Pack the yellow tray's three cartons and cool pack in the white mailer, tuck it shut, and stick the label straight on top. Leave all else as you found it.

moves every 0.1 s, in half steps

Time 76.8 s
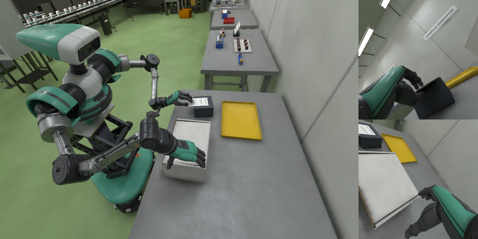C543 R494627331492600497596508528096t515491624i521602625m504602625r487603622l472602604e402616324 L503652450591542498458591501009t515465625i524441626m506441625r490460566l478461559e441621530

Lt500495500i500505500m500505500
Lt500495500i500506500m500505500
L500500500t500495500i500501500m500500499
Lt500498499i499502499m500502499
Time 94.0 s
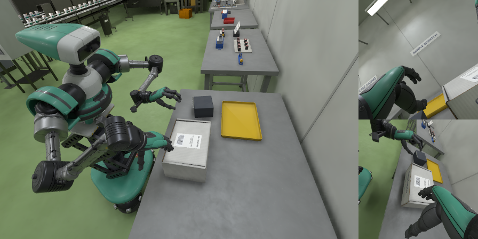C543 R467618333494599492560510579096t515491624i521602625m504602625r487603622l472602604e391614317 L485626415584550479452587513050t515486624i524421625m506420625r490460566l479462559e451616512

done
